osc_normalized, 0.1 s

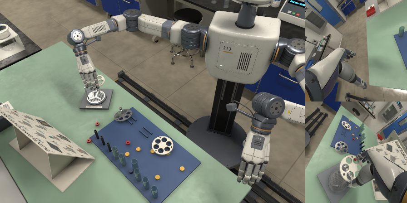R 348 -647 167, 3 0 -100, 68 73 2, 92, tips 14 -5 124, 21 102 125, 4 100 125, -12 97 122, -28 97 106. L 608 112 230, 0 0 -100, -100 0 0, 96, tips 15 12 123, 21 -106 124, 4 -106 125, -13 -107 122, -28 -104 102. Base. Camera 1084 14 1008, -61 -28 -74, -37 93 -6

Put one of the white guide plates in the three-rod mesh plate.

[-0.005, -0.041, -0.044, 0.012, 0.006, -0.002, -0.60, 0.000, 0.000, 0.000, 0.000, 0.000, 0.000, 0.000, 0.000, 0.000, 0.000, 0.000, 0.000, 0.000, 0.000, 0.000, 0.000, 0.000, 0.000, 0.000, 0.000, 0.000, -1.00, 0.000, 0.000, 0.000, 0.000, 0.000, 0.000, 0.000, 0.000, 0.000, 0.000, 0.000, 0.000, 0.000, 0.000, 0.000, 0.000, 0.000, 0.000]
